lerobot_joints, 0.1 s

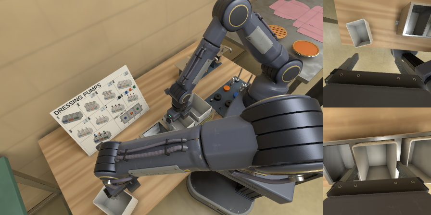R joints -38 60 2 100 -29 38 86, 369 84 122, 0 0 -100, -35 -94 0, 110. L joints 14 9 -19 101 -16 61 -46, 358 448 302, 0 0 -100, -34 -94 0, 110. Torso joints 587. Base. Camera 194 491 906, 31 -46 -83, -87 -49 -5
{"right_j1.pos": -38.1, "right_j2.pos": 59.5, "right_j3.pos": 2.5, "right_j4.pos": 99.8, "right_j5.pos": -29.3, "right_j6.pos": 37.5, "right_j7.pos": 86.1, "right_grip.pos": 100, "left_j1.pos": 13.7, "left_j2.pos": 8.9, "left_j3.pos": -19.5, "left_j4.pos": 100.8, "left_j5.pos": -15.8, "left_j6.pos": 60.6, "left_j7.pos": -46.2, "left_grip.pos": 100, "t1.pos": 587.1, "forward.pos": 0.0, "left.pos": 0.0, "turn_left.pos": 0.0}

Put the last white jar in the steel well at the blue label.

{"right_j1.pos": -38.2, "right_j2.pos": 58.2, "right_j3.pos": 2.9, "right_j4.pos": 99.8, "right_j5.pos": -28.8, "right_j6.pos": 38.9, "right_j7.pos": 85.7, "right_grip.pos": 100, "left_j1.pos": 14.2, "left_j2.pos": 10.1, "left_j3.pos": -19.7, "left_j4.pos": 100.3, "left_j5.pos": -15.3, "left_j6.pos": 59.8, "left_j7.pos": -46.4, "left_grip.pos": 100, "t1.pos": 587.1, "forward.pos": 0.0, "left.pos": 0.0, "turn_left.pos": 0.0}
